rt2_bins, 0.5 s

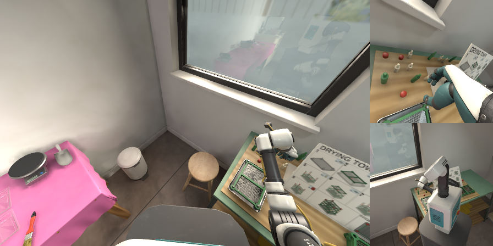R 447 -474 150, -1 1 -100, 21 -98 -2, 33, tips 15 23 125, 24 71 125, 7 71 125, -10 41 65, -22 40 59. Base. Head 4 46. Camera 71 1 762, 69 5 -72, 7 -100 0

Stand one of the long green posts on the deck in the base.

0 158 100 106 128 128 78 168 128 128 128 128 128 128 128 128 128 128 127 128 128 128 128 128 128 128 128 128
